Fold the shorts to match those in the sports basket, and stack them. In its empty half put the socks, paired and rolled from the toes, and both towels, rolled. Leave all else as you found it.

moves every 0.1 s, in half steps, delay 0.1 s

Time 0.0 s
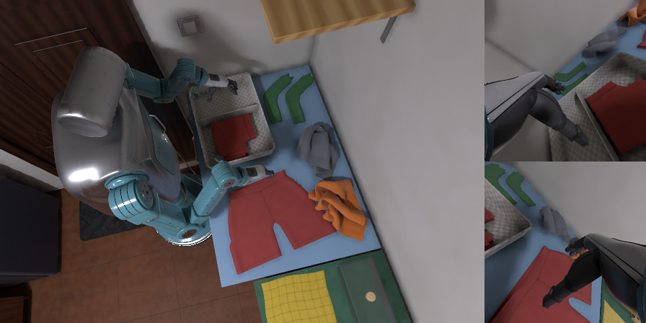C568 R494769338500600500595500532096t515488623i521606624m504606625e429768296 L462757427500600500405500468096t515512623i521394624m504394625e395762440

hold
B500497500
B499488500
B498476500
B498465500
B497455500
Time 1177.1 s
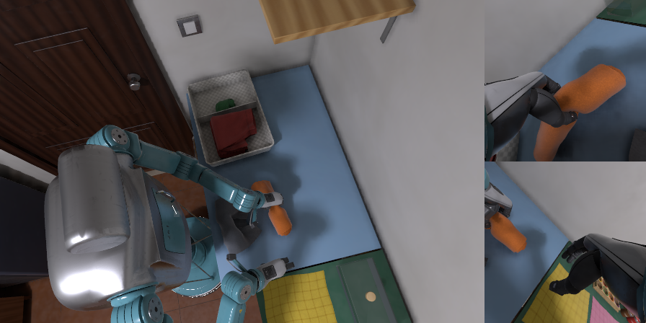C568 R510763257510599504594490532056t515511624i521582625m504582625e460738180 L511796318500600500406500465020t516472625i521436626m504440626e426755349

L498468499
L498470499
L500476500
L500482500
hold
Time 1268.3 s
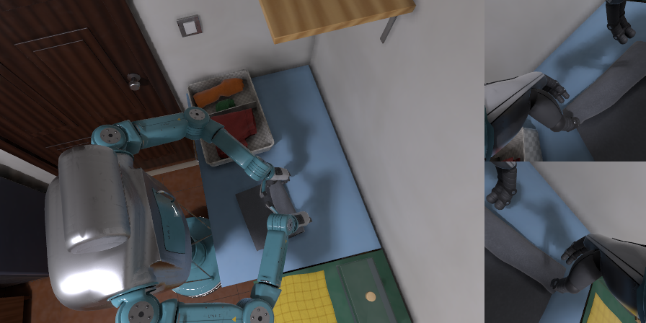C568 R531791299483598494593518531046t515516624i521578625m504577625e492726224 L516791341482598495407481469046t515484624i521423625m504423625e441729379

R508502502497500510500 L506500502495500509500
L502500501
L500500500500500500500
hold
hold
R504506501499500504500t500499500i500501500m500501500 L504506501499500504500t500501500i500499500m500499500
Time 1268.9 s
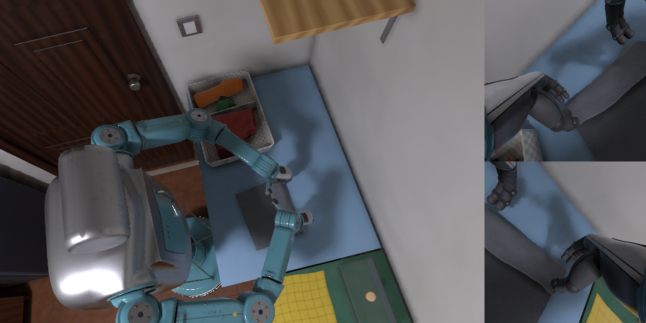C568 R532791299477597492592524531046t515516624i521578625m504577625e493725228 L517791341476597492408475469046t515484624i521423625m504423625e444727376

R508514502497500510500 L508514501498500508500
R513522504496500513500 L512522502496500513500
R514528502495500517500 L511528504495500515500
R510530501496500513500 L508530502496500513500
R504530501498500508500 L504532501498500508500
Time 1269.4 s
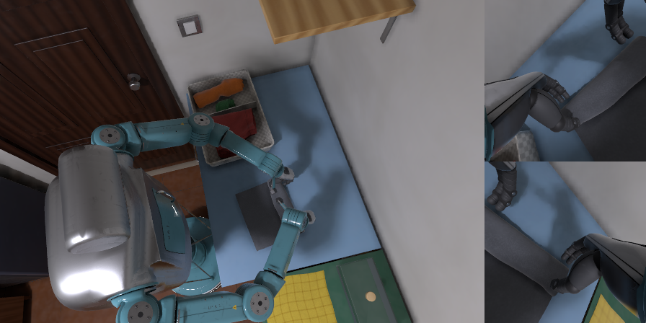C568 R534795300468594489589534530048t515516624i521578625m504578625e492725235 L518795341468594490411466470047t515484624i521422625m504422625e447727371

R500532500499500504500 L503532499
R500532500 L501530498
R500526500 L500526500
R500520500 L500520500
L500510500
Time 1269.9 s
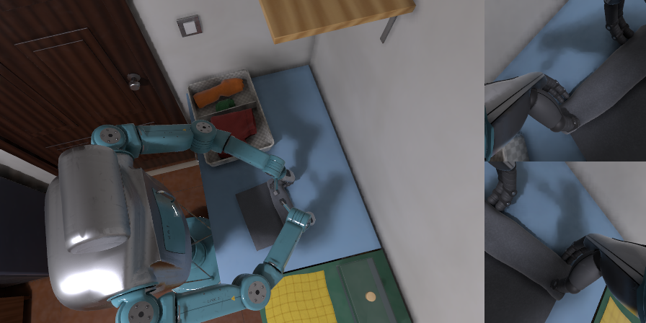C568 R535803300464593488588538529048t515515624i521578625m504578625e490727241 L519803341465593489412463470048t515485624i521422625m504422625e448729365

hold
R500500500
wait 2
L500502500
R500502500
R498504499 L498504499
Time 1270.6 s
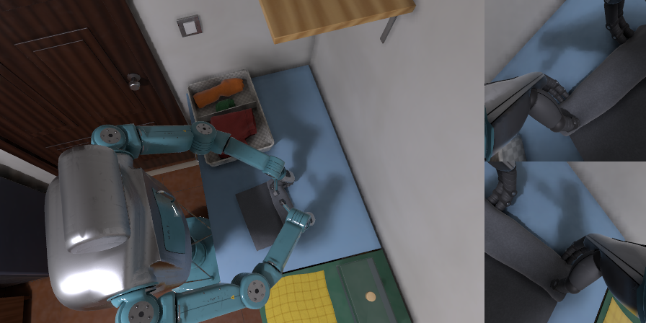C568 R535804300465593488588537529048t515515624i521578625m504578625e490728241 L519804341465593489412463470048t515485624i521422625m504422625e448730365

R498504499
hold
L500502500
hold
Rm500501501
hold
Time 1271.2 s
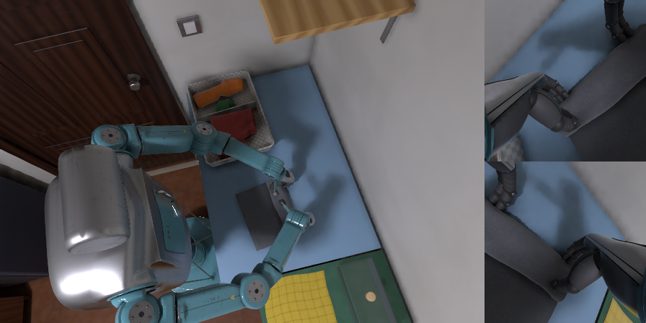C568 R534805300465593488588537529048t515515624i521578625m504578625e490728241 L518805341465593489412463470048t515485624i521422625m504422625e448730364

R498502499t500503500i500497500m500498500 Lt500497500i500502500m500503500
Rt500505500i500495500m500495500 L498500499t500495500i500505500m500505500
R496504499 L496502499
Rt500504500i500495500m500495500 L496504501t500496500i500504500m500505500
R496500499t500504500i500495500m500495500 L496504499t500496500i500504500m500505500
R496500499m500495500 L496504499t500496500i500504500m500505500
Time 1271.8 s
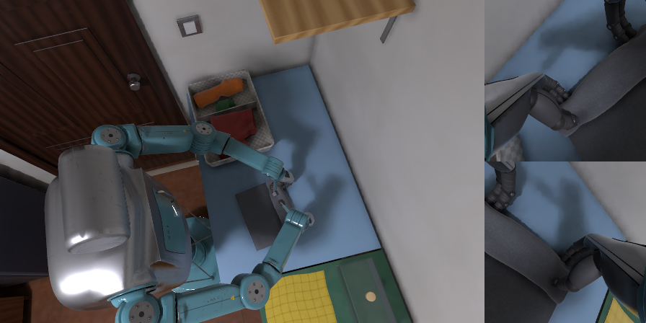C568 R534805299465593488588537529036t515521624i521572625m504571625e490729240 L518805341465593489412463470036t515479624i521428625m504428625e448730365

R496502499t500504500i500495500m500495500 L494504498t500496500i500504500m500505500
Rt500504500i500495500m500495500 L494504498t500496500i500504500m500505500
R496502499t500504500i500495500m500495500 Lt500496500i500504500m500505500
R496504499t500504500i500495500m500495500 L496504499t500495500i500504500m500505500
R496504499t500504500i500495500m500495500 Lt500495500i500504500m500505500
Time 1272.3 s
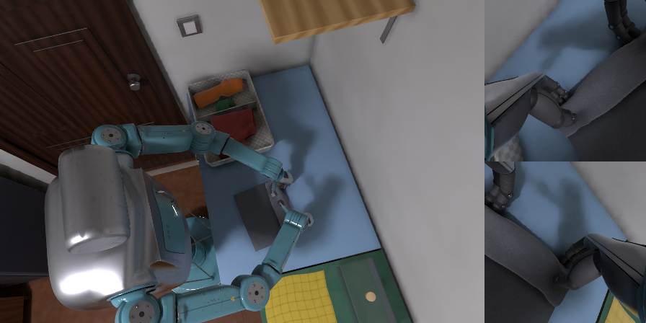C568 R533805299465593488588537529024t515526624i521565625m504565625e490729240 L517806341465593489412463470027t515475625i521433625m504435625e447731365

R496504499t500504500i500495500m500495500 L496502499t500495500i500504500m500505500
R496504499t500505500i500495500m500495500 L496502499t500494500i500504500m500505500
R496502499t500505500i500494500m500495500 L496502499t500494500i500504500m500506500
R496502499t500506500i500494500m500495500 Lt500493499i500505500m500506499
R496502499t500507500i500493500m500494500 L496502499t500492499i500505500m500506499
